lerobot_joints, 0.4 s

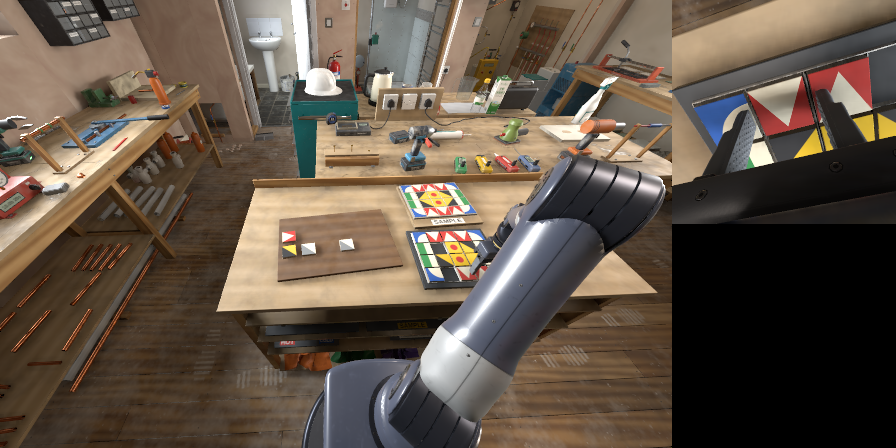R joints 41 44 82 -1 54 -43, 421 -322 37, -1 0 -100, -3 100 0, 58. Torso joints 508. Base. Camera 21 152 674, 69 -1 -72, -1 -100 0
{"j1.pos": 41.5, "j2.pos": 44.3, "j3.pos": 82.1, "j4.pos": -0.7, "j5.pos": 54.1, "j6.pos": -43.0, "grip.pos": 53, "t1.pos": 507.9, "forward.pos": 0.0, "left.pos": 0.0, "turn_left.pos": 0.0}

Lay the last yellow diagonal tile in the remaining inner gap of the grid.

{"j1.pos": 38.5, "j2.pos": 39.8, "j3.pos": 84.5, "j4.pos": -0.7, "j5.pos": 56.3, "j6.pos": -40.6, "grip.pos": 53, "t1.pos": 507.8, "forward.pos": -0.2, "left.pos": -0.2, "turn_left.pos": 0.0}
